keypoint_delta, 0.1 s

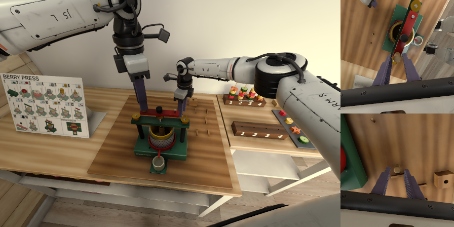R 63 479 492, 0 100 1, 43 -1 90, 39. L -96 273 325, 0 100 0, 40 0 -91, 31. Base. Head -14 45. Camera 548, 0 71 71, 100 0 0

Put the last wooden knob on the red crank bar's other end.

R499515500 L488480497500500500500500500 B500500500 E501500
